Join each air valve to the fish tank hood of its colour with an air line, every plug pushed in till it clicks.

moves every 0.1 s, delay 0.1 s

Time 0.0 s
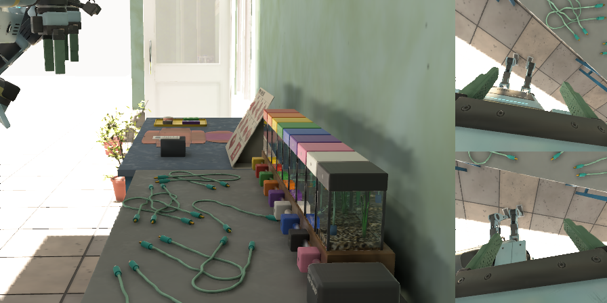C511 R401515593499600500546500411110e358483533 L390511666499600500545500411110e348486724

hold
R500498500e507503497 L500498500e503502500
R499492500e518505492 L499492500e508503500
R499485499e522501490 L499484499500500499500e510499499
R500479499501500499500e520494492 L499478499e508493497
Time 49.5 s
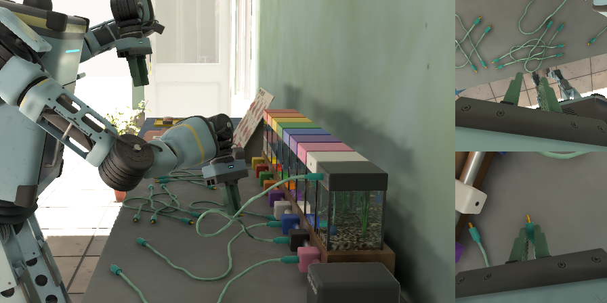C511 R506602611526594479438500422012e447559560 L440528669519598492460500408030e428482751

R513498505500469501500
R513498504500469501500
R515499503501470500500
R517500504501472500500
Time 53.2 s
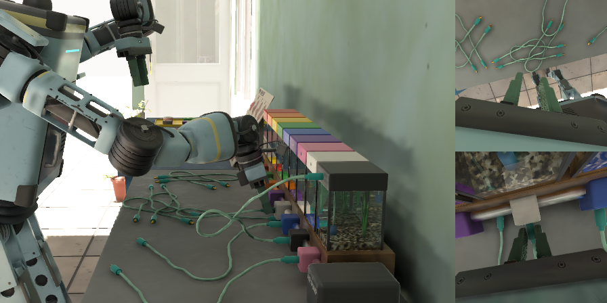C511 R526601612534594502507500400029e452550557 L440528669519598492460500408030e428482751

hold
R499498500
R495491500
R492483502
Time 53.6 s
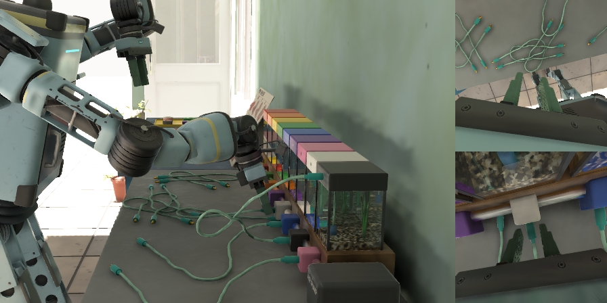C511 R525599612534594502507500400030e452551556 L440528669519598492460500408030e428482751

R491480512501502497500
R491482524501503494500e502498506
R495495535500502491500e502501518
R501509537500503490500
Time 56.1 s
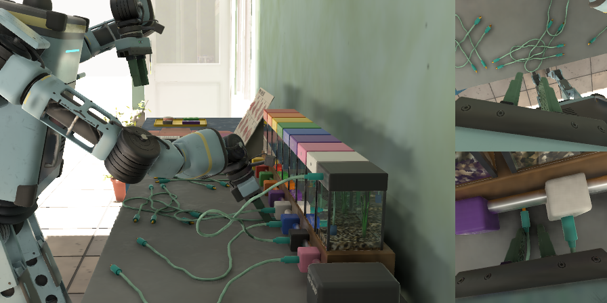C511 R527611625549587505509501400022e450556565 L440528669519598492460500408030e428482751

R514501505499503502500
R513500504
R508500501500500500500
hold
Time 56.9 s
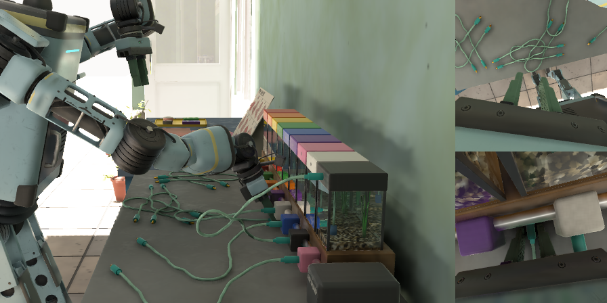C511 R532611627547588503507500400015e451553571 L440528669519598492460500408030e428482751

hold
hold
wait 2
R490495499
R478488498e498504477
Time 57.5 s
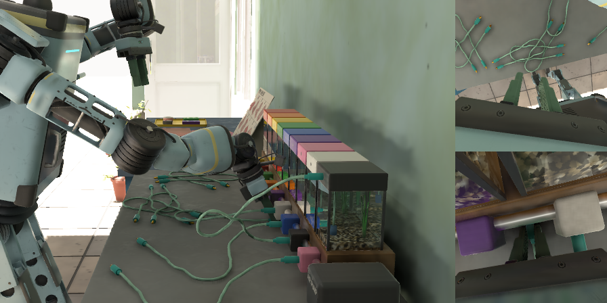C511 R531611627547588503507500400012e451554569 L440528669519598492460500408030e428482751

R469479494
R467471488
R475463479
R487457470
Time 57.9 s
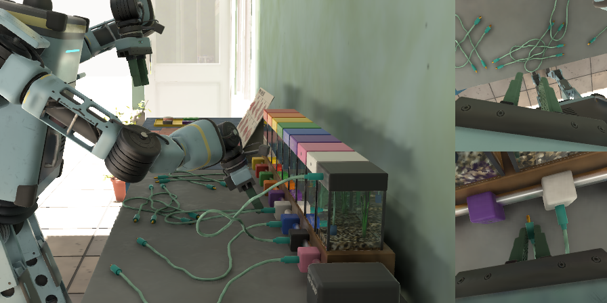C511 R518600623547588503507500400012e449554554 L440528669519598492460500408030e428482751

R498456463
R505458459500500501500e502480465
R508462454e500479465
R510466451e497481466
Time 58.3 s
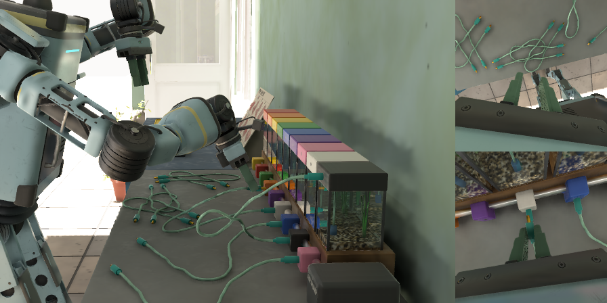C511 R518582606547588503507500400012e449547539 L440528669519598492460500408030e428482751

R510471450e494483466
R510473448e491483468
R510475447500500501500e489483469
R511476447
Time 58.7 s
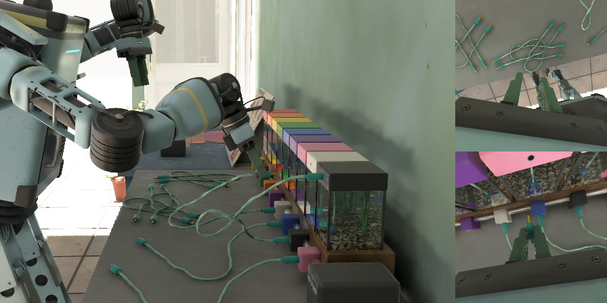C511 R522569583546589503507500400012e446539524 L440528669519598492460500408030e428482751

R513481448
R516481452
R519487466
R520493481
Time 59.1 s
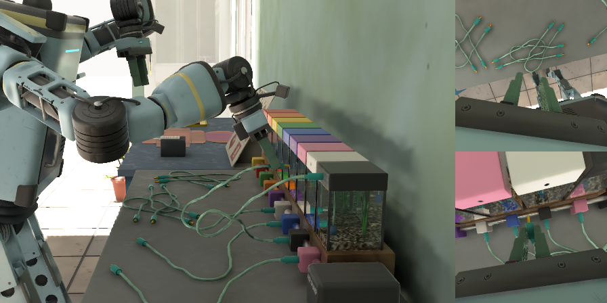C511 R528560562546589504507501400012e443533517 L440528669519598492460500408030e428482751

R513498493
hold
R500500500
hold
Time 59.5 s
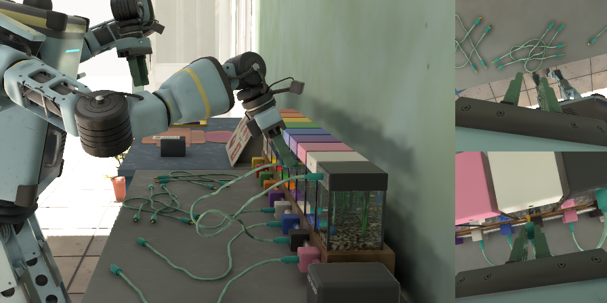C511 R533559559546589504507500400012e444533518 L440528669519598492460500408030e428482751

hold
R503500498500500499500
R506500495500501496500
R508499494500501496500
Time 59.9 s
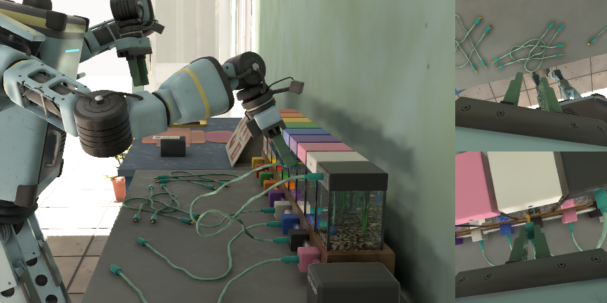C511 R534559558547588503507500400012e444533518 L440528669519598492460500408030e428482751

R507499497
R506499500
R506501501
R507500500
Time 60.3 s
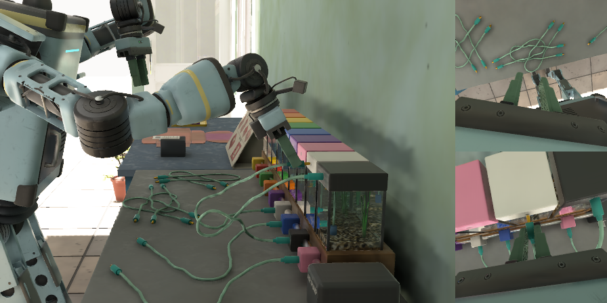C511 R536559557549587503506500400012e445533519 L440528669519598492460500408030e428482751

R507500500500500499500
R506499500
R504499500
hold
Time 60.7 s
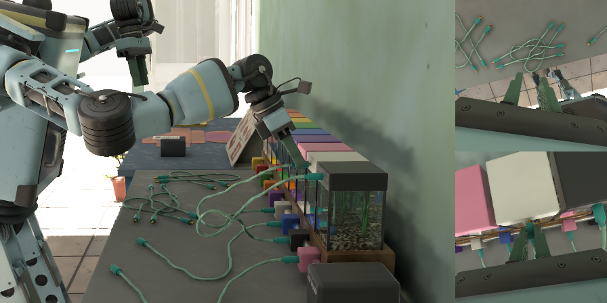C511 R538559557549587503506500400012e446533520 L439528669519598492460500408030e428482751

hold
R509498500500500498500
R515497501500500497500
R516497501500500494500
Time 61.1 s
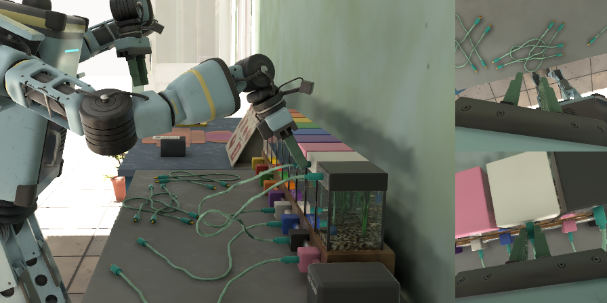C511 R540559557549587503507500400012e447532522 L439528669519598492460500408030e428482751

R518497501501500491500
R518497501501500493500
R518496500501500495500
R514497500500501496500
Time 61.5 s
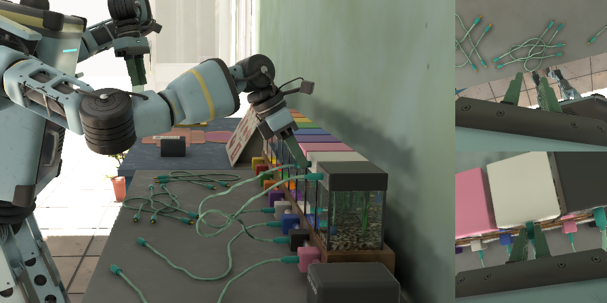C511 R540559557549587504507500400012e447532522 L438527669520598492460500408030e428482751

R510498500500501495500
R509498500
hold
hold
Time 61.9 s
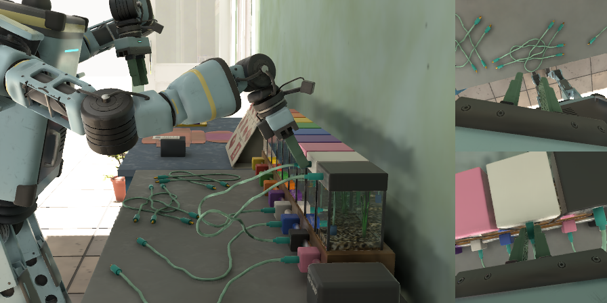C511 R540559557549587503507500400012e447532522 L439528669519598492460500408030e428482751

R511498501
R514498501501500493500
R518497501501500490500
R519497501
R520497501500500493500
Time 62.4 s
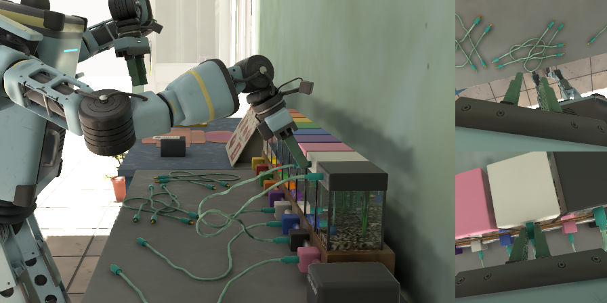C511 R540559557551586503507500400012e446533521 L438528669520598492460500408030e428482751

R519496501500500496500
R518496501501500499500
R514497501
R510498501500500493500
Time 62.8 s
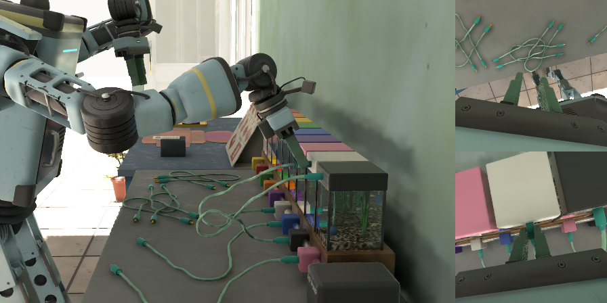C511 R540559557547588503507500400012e448532523 L438527669520598492460500408030e428482751

R509498501
hold
R510498501
hold
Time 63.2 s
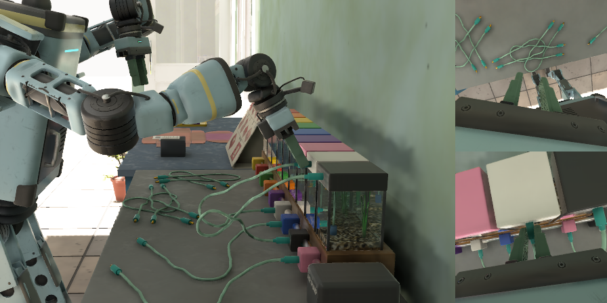C511 R540559557549587503507500400012e447532522 L439528669519598492460500408030e428482751

R509498501501500496500
R505499501501500498500e499498497
R501500500500500499518
R501500500500500499500
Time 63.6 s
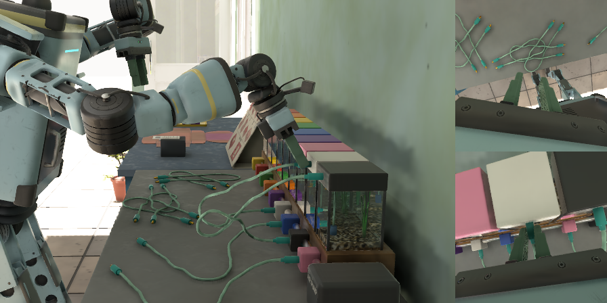C511 R540559557549587503507500400013e447532521 L440528669519598492460500408030e428482751

hold
hold
R498498500
R493489500
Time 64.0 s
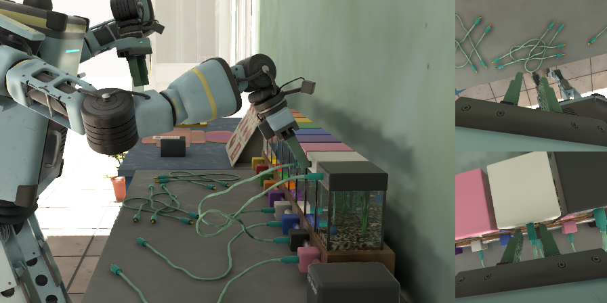C511 R540559557550587503507500400030e446532521 L440528669519598492460500408030e428482751

R485480499500497500500
R471477496500488501500
R458483493500479502500
R450494491500473503500
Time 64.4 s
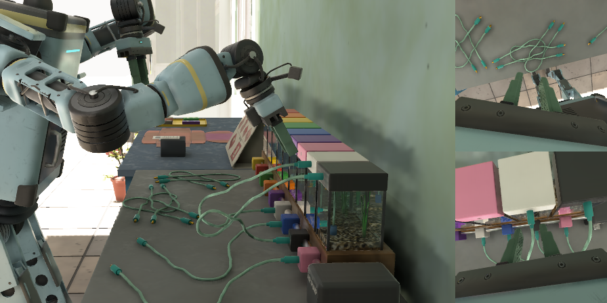C511 R528551556547587511524500403030e439530511 L440528669519598492460500408030e428482751

R448505490499469503500
R448515490499467502500
R448522491498467502500
R448528491498467503500e460490474
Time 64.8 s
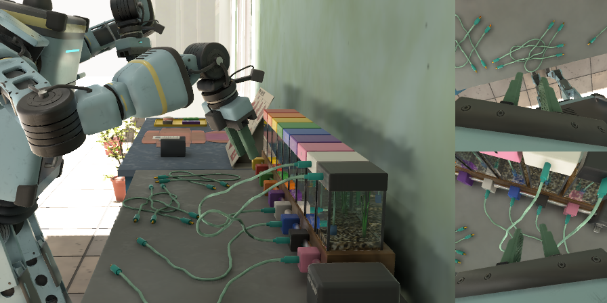C511 R505556551535589529566499425030e422529497 L440528669519598492460500408030e428482751

R449531491498467503500
R449533490498467502500
R449534490498467501500
R449534490497467501500
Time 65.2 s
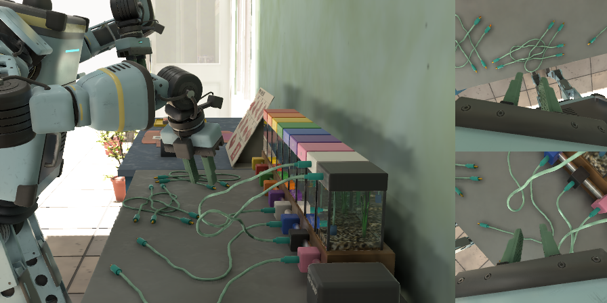C511 R482570547515591539594499466030e406523489 L440528669519598492460500408030e428482751

R450534490497467501500
R450535490497467501500
R451536490497467501500
R452536490497468500500
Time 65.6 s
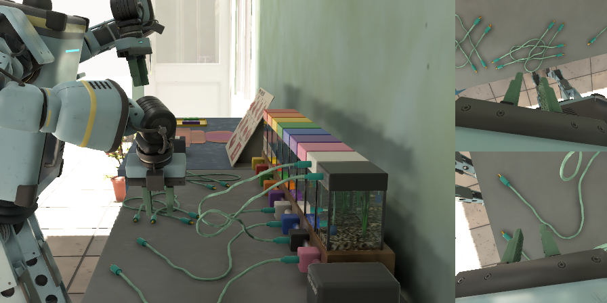C511 R460586543494593538599500515030e397517486 L440528669519598492460500408030e428482751

R455534491497470499500
R465529493498476500500
R477523495499483500500
R489513498499491500500
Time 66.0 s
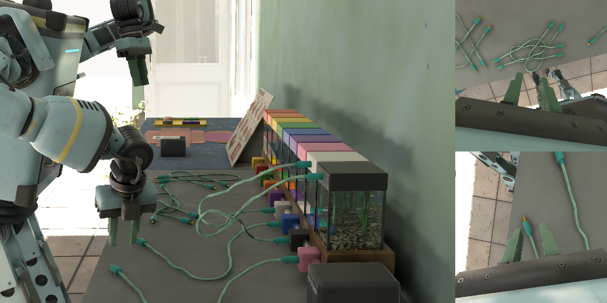C511 R444599540483593531587500550030e394516485 L440528669519598492460500408030e428482751

R497504500
R500500500
hold
R500501500
R500509499500499500500
R500517499500498500500
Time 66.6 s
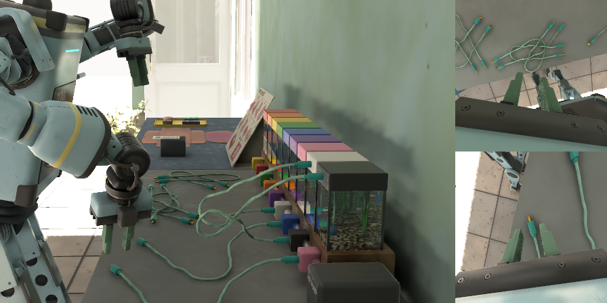C511 R443601540482594530586500552030e395517485 L440528669519598492460500408030e428482751

R500520499500498500500
R500519499
R499517500
R499514500
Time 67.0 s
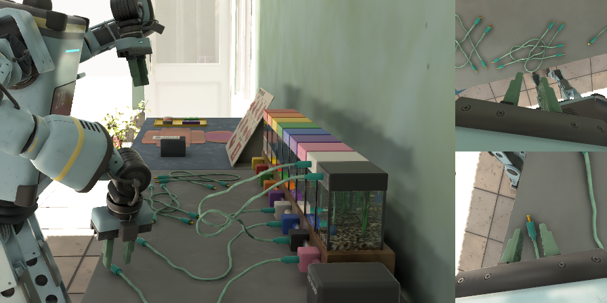C511 R443609540481594530584500554030e396522486 L440528669519598492460500408030e428482751

R500508500
hold
hold
R500500500500500500470
hold
